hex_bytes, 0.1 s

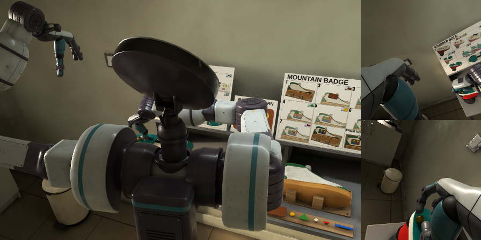R -297 1002 1367, 0 100 1, -56 -1 83, 1, tips 13 43 133, 37 72 136, 9 55 89. L -478 534 1241, 0 100 0, -24 0 -97, 119, tips 21 14 152, 30 -130 154, 6 -130 154. Base. Camera 1216, -6 56 83, 99 10 0

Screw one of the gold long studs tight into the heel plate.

800800800800800800FFF82781D7F37E27E27F4800800800800800800800800800000800800800800800800800800800800800800
